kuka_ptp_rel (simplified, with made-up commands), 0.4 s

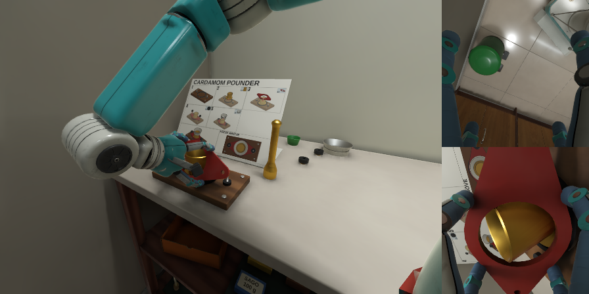R joints 96 21 -119 92 72 -101 32, 479 -240 80, 34 -80 -49, 60 58 -54, 107, tips 0 -58 124, 63 0 124, 0 62 123, -57 0 123. L joints 75 81 -40 120 -68 109 -28, 353 319 319, 0 0 -100, 0 -100 0, 126, tips 0 73 123, 73 0 123, 0 -73 123, -73 0 123. Torso joints 458. Base. Head -40 23. Camera 148 -59 268, 71 -59 -39, -64 -77 0

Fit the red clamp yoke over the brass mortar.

R: PTP_REL {A1 1.49, A2 1.89, A3 2.13, A4 2.08, A5 1.51, A6 0.55, A7 -1.18}
R: GRIP(91.8)
